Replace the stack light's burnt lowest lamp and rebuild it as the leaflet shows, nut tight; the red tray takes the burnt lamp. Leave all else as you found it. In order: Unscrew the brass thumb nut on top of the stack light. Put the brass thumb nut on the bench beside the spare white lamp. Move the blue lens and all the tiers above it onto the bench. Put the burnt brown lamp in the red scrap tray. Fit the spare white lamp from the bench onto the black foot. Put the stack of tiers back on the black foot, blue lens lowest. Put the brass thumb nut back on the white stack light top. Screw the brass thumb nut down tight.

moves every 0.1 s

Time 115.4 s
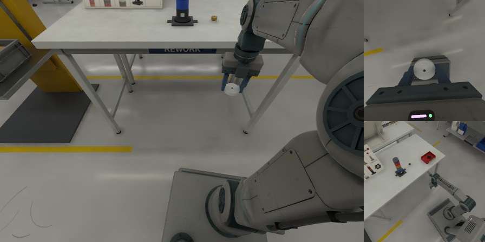C555 R546592345500600500599500485054e543520259 E509554

R500475500e500478500
R500472500e500478499
R500473500e500478500
R500478500e500478500
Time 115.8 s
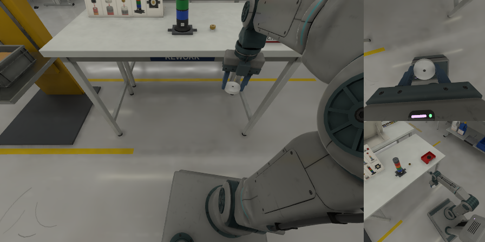C555 R546590346500600500599500485054e543520258 E509554

R500479500e500478501
R500478499e500478500
R500479499e500478500
R500479500e500478501
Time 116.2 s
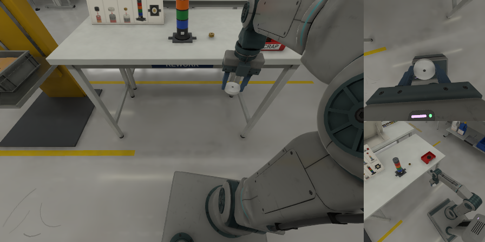C555 R546591345500600500599500485054e543520258 E509554

R500478500e500478501
R500476500e500478500
R500478500e500478500
R500479500e500478501
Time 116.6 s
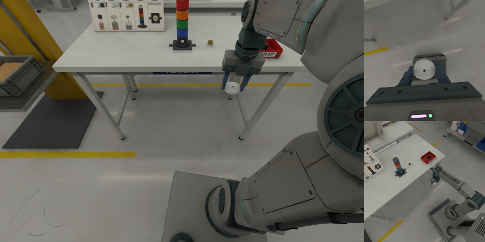C555 R546591345500600500599500485054e543520258 E509554

R500479500e500478501
R501478500e500478501
R501477500e500478500
R500478500e500478500
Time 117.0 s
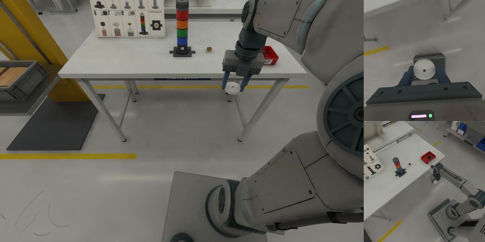C555 R547591345500600500599500485054e543520258 E509554

R500477500e500478500
R500478500e500478500
R500478500e500478500
R500479500e500478500
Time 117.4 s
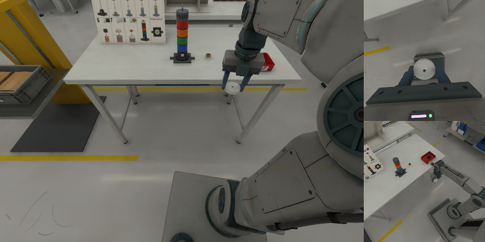C555 R546591345500600500599500485054e543520258 E509554

R500478500e500478500
R500478500e500478500
R500478500e500478500
R500478500e500478500
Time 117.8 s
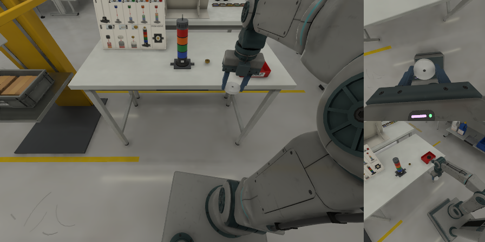C555 R546591345500600500599500485054e543520258 E509554

R500479500e500478500
R500478500e500478500
R500478500e500478500
R500478500e500478500
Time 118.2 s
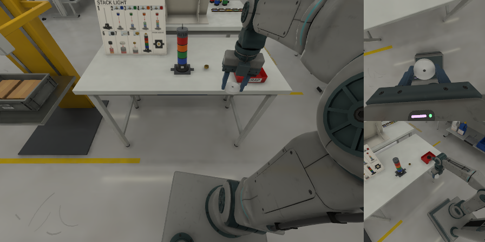C555 R546591345500600500599500485054e543520258 E509554

R500478500e500478500
R500478500e500478500
R501478500e500478500
R501480500e500478501
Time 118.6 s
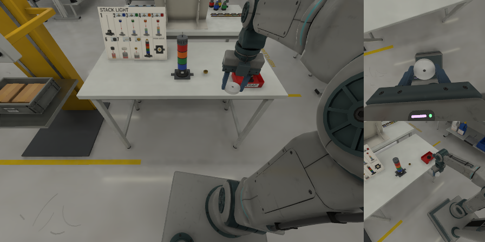C555 R546591345500600500599500485054e543519258 E509554

R500483500e500478501
R500488500e500482501
R500491500e500489500
R500495500e500496500
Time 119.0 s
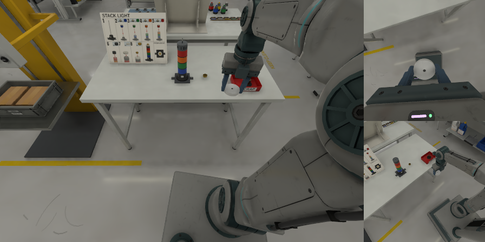C555 R547593345500600500599500485054e543519259 E509554

hold
hold
hold
B503500500
B511500500
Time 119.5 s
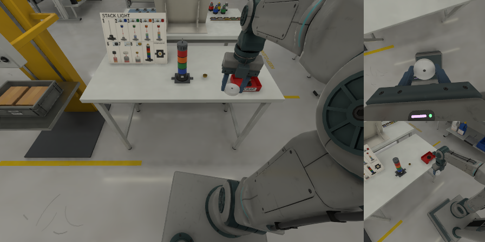C555 R546592346500600500599500485054e543519259 E509554

B524500500
B537500499
B548500499
B556500499
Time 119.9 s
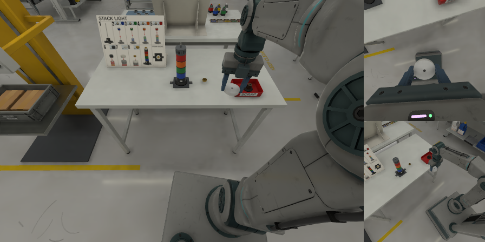C555 R546592345500600500599500485054e543519262 E509554

B563500499
B567500499
B567500499
B565500499
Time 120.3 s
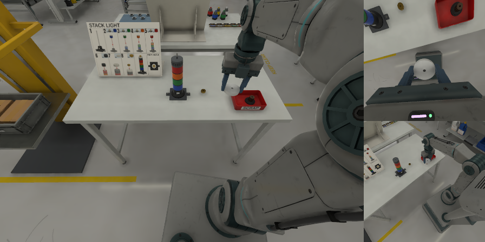C555 R546592345500600500599500485054e544519262 E509554

B561500499
B554500500
B544500500
B533500500
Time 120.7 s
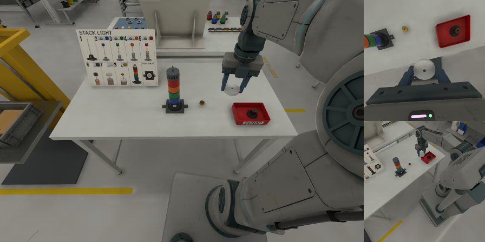C555 R546592345500600500599500485054e543519258 E509554

B521500500
hold
hold
hold
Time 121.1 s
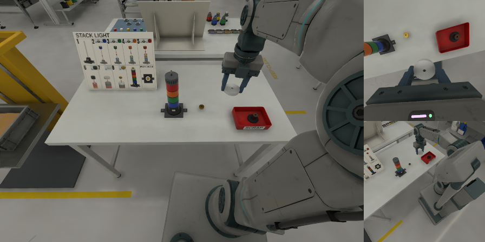C555 R546592345500600500599500485054e543519259 E509554

hold
hold
hold
R490496505500511500500
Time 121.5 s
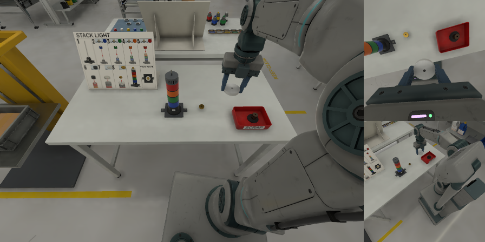C555 R546592345500600500599500485054e543519259 E509554

R479492510500523500500
R468488515499534500500
R461486519499543501500
R455486522500548501500
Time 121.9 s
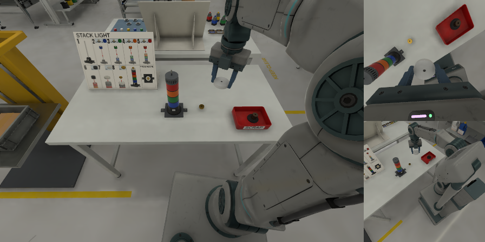C555 R535588351500600500582500443054e543519264 E509554

R451489523500549500500
R450492524500549500500
R451495524500548500500
R456498521500542501500
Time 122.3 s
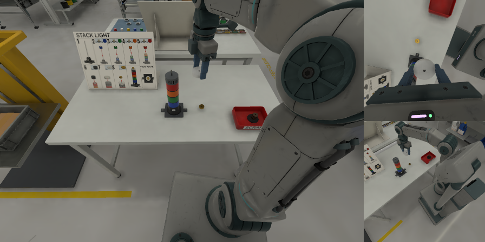C555 R517584359501600500534500406054e541521277 E509554

R462500518500535501500
R473500513500525500500
R483500508500516500500
R492500504501508500500
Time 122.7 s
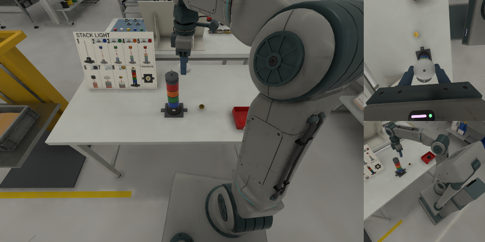C555 R502584366500600500488500401054e538524286 E509554

hold
hold
hold
hold
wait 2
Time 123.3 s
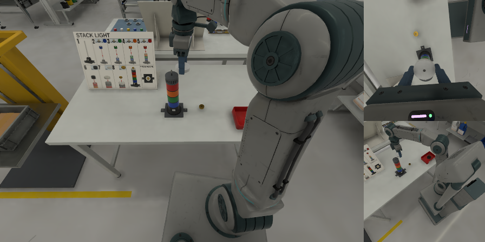C555 R501584367500600500485500401054e537524286 E509554

R491499501
R481499503
R475500504
R476501504
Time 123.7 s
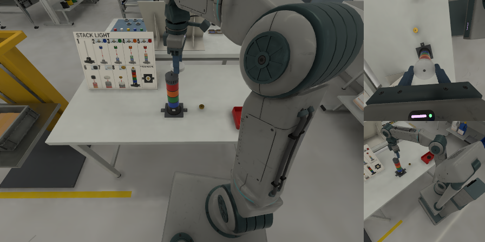C555 R495584368501600500485500401054e535525289 E509554

R484504502
R491506501
R498505500500500501500
hold
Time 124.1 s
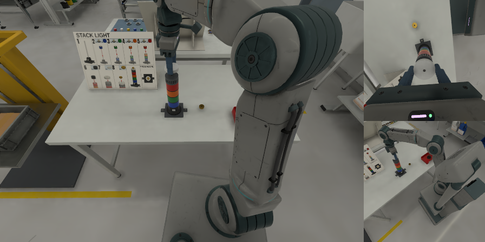C555 R490586368500600500485500401054e534526291 E509554

R500500500
hold
hold
R500502500
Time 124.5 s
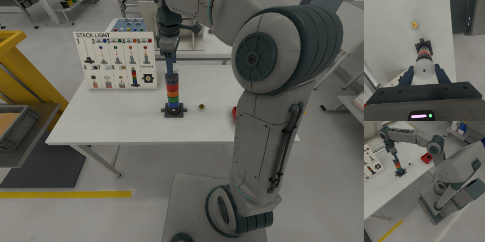C555 R490586368500600500485500401054e534526291 E509554

R500504500
R500505500
R501505500
R501505500
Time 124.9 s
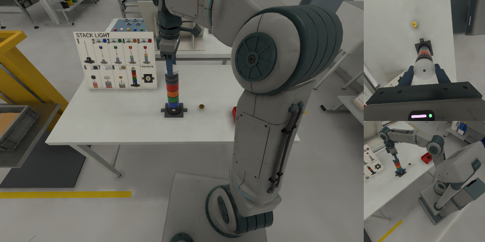C555 R490588368500600500485500401054e534526292 E509554

R501505500
R501505500
R501505500
R501505500
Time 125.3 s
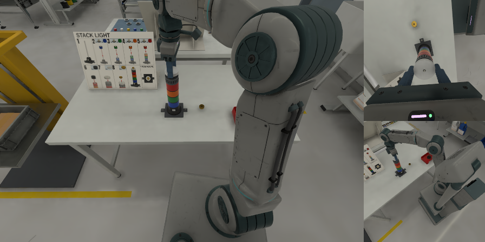C555 R490590368500600500485500401054e534526292 E509554

R501505500
R500500500
hold
hold
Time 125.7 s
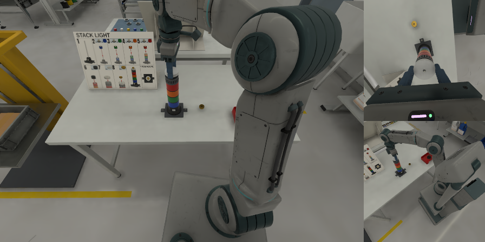C555 R490590368500600500485500401054e534527292 E509554

R501499499
hold
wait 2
R501501500
R501503500
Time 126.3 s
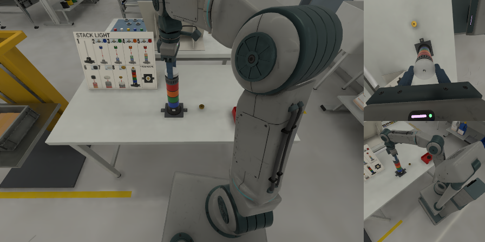C555 R490591368499600500485500401054e534526292 E509554

R501505500
R501506500
R501505500
R501505500
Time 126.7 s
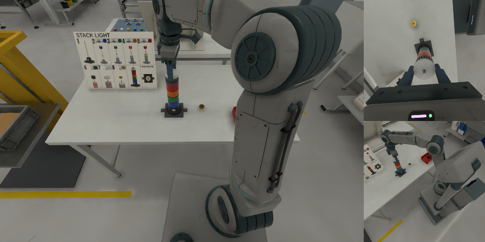C555 R490593368499600500485500401054e534527292 E509554

hold
R500500500
hold
hold
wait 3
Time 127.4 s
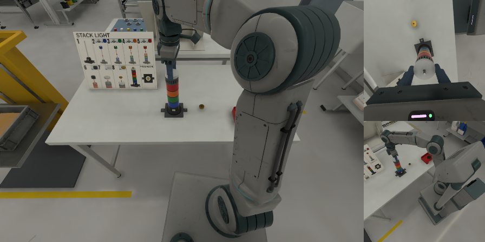C555 R490593368500600500485500401054e534527292 E509554

R501500500500500500519
hold
hold
hold
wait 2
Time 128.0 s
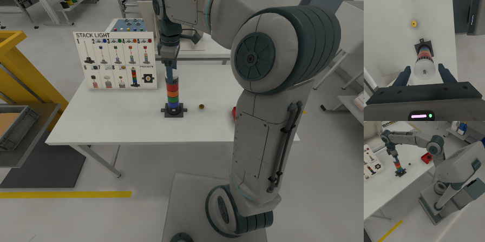C555 R490593368500600500485500401073e534527292 E509554

R500492499
R500485499
R500480500
R501479501500499500475
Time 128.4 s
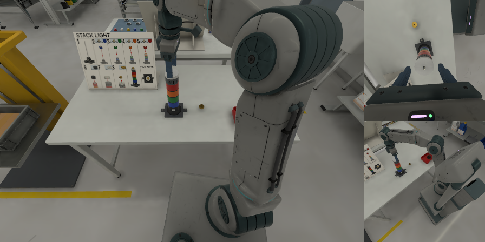C555 R490587368500600500485500401072e534526291 E509554

R508480501500494500500
R519484502500488500500
R537492504500476500500
R552500506500465500500
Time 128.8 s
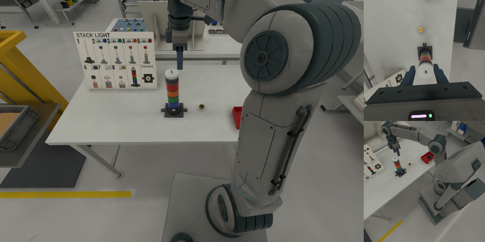C555 R501582370500600500511500401048e536526290 E509554

R562508507500457500500
R562516507500454500500
R551533506500454500500
R536548504500458499500
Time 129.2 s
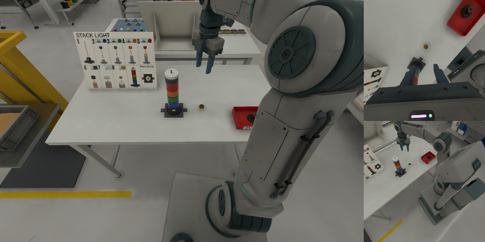C555 R523591373499600500568500427048e544524288 E509554

R520559502500464499500
R508565501500470500500
R501567500500474500500
R500566500501475500500
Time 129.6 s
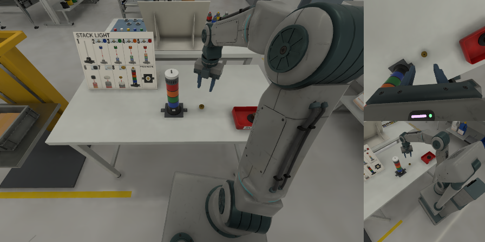C555 R527615373500600499591500458048e547527293 E509554

R500561500501477500500
R501554500501481500500e509512523
R500540500500488500500
R500525499500495500500
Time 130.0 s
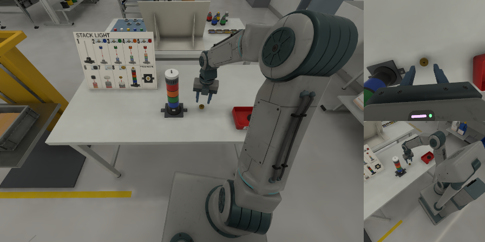C555 R527639373499600499599500485048e550531302 E509554

R499511499
R500504500
hold
hold
hold
